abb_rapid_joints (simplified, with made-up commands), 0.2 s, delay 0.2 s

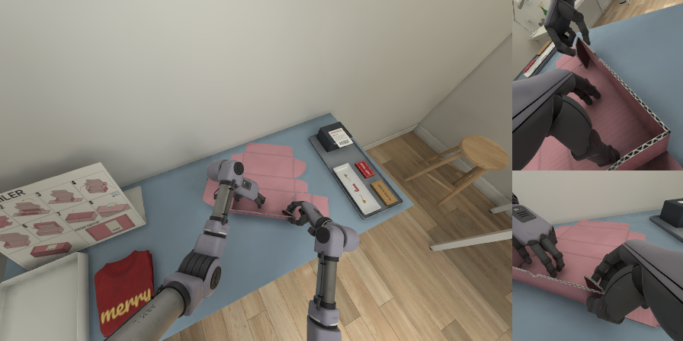R joints -3 -8 108 29 -69 5, 466 -92 53, -4 62 -78, 100 7 0, 18, tips 15 30 122, 22 65 123, 5 59 123, -12 42 57, -27 39 52. L joints 27 -11 71 27 -99 -84, 511 81 18, -4 1 -100, 7 100 1, 83, tips 15 2 124, 25 -96 125, 5 -95 125, -11 -40 66, -27 -38 59. Torso joints 578. Base. Camera 227 10 795, 49 7 -87, 14 -99 0
T_ROB_R: MoveAbsJ [-2.7,-8.2,108.3,28.7,-69.2,4.9], v10, fine, tool0;
T_ROB_R: g_MoveTo 17.6;
T_ROB_R: Set_thumb [14.6,29.7,121.9];
T_ROB_R: Set_index [22.2,65.3,123.3];
T_ROB_R: Set_middle [5.0,59.3,122.8];
T_ROB_R: Set_ring [-11.7,41.9,57.1];
T_ROB_R: Set_little [-27.4,38.5,52.3];
T_ROB_L: MoveAbsJ [27.0,-11.3,71.2,26.8,-98.9,-84.0], v10, fine, tool0;
T_ROB_L: g_MoveTo 82.9;
T_ROB_L: Set_thumb [15.2,2.4,123.9];
T_ROB_L: Set_index [25.0,-96.1,125.4];
T_ROB_L: Set_middle [5.0,-95.0,125.0];
T_ROB_L: Set_ring [-11.3,-40.2,65.9];
T_ROB_L: Set_little [-27.0,-37.6,59.5];
Set_torso [577.8];
Set_base [0.0,0.0,0.0];

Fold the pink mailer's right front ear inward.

T_ROB_R: MoveAbsJ [-1.0,-4.8,114.0,30.2,-75.0,10.0], v200, fine, tool0;
T_ROB_R: g_MoveTo 14.8;
T_ROB_R: Set_thumb [14.7,31.5,122.2];
T_ROB_R: Set_index [22.2,63.8,124.2];
T_ROB_R: Set_middle [5.0,59.3,122.9];
T_ROB_R: Set_ring [-11.7,41.9,57.2];
T_ROB_R: Set_little [-27.2,38.9,51.6];
T_ROB_L: MoveAbsJ [26.5,-12.5,68.8,22.9,-98.0,-84.2], v80, fine, tool0;
T_ROB_L: g_MoveTo 90.0;
T_ROB_L: Set_thumb [15.0,2.9,123.9];
T_ROB_L: Set_index [24.9,-96.5,125.2];
T_ROB_L: Set_middle [5.0,-107.7,127.4];
T_ROB_L: Set_ring [-11.3,-40.2,66.0];
T_ROB_L: Set_little [-27.0,-37.6,59.6];
Set_torso [576.6];
